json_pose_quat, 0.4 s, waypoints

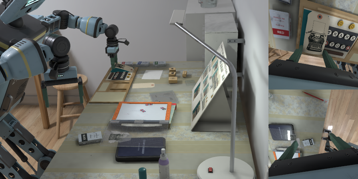R 437 -337 253, -2 -2 -100, -94 -35 2, 110. L 387 603 48, -1 -1 -100, 2 -100 1, 66. Base. Camera 936 -1486 808, -19 90 -40, 98 17 -7
{"right": {"position": [0.437, -0.337, 0.253], "rotation": [0.014, 0.821, -0.571, 0.000], "gripper": 0.110}, "left": {"position": [0.387, 0.603, 0.048], "rotation": [0.007, 1.000, 0.008, -0.005], "gripper": 0.066}, "base": [0.000, 0.000, 0.000]}

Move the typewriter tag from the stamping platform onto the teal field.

{"right": {"position": [0.438, -0.337, 0.254], "rotation": [0.011, 0.821, -0.571, -0.001]}, "left": {"position": [0.385, 0.616, 0.044], "rotation": [0.005, 1.000, 0.008, -0.004], "gripper": 0.065}}
